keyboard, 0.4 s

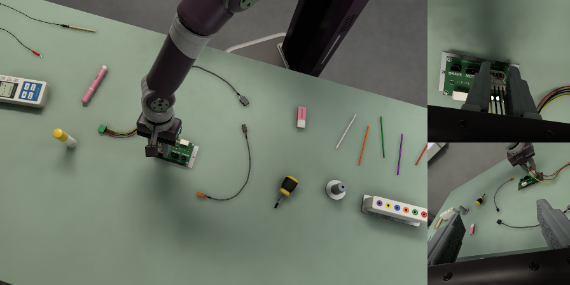R -35 682 650, 4 22 -98, -91 41 6, 94. L -131 867 223, -10 95 -30, -95 -1 30, 23. Camera 924, 1 96 27, 100 -1 0

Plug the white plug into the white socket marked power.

L> s2 x1
